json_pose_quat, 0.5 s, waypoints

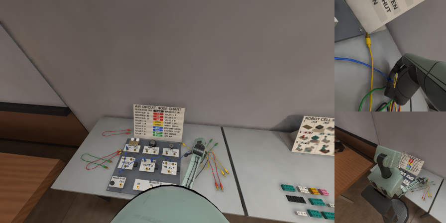R 591 -246 11, 4 -41 -91, 100 -2 5, 1, tips 22 41 129, 25 68 132, 8 54 76, -13 51 68. Base. Head 3 44. Camera 113 4 889, 72 4 -70, 5 -100 0
{"arm": {"position": [0.591, -0.246, 0.011], "rotation": [0.163, 0.703, 0.680, -0.131], "gripper": 0.001, "thumb": [0.022, 0.041, 0.129], "index": [0.025, 0.068, 0.132], "middle": [0.008, 0.054, 0.076], "ring": [-0.013, 0.051, 0.068]}, "base": [0.000, 0.000, 0.000], "head": [0.053, 0.769]}

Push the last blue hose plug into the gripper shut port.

{"arm": {"position": [0.591, -0.246, 0.032], "gripper": 0.000, "thumb": [0.024, 0.051, 0.125], "index": [0.027, 0.057, 0.126], "middle": [0.008, 0.054, 0.075], "ring": [-0.013, 0.052, 0.067]}}
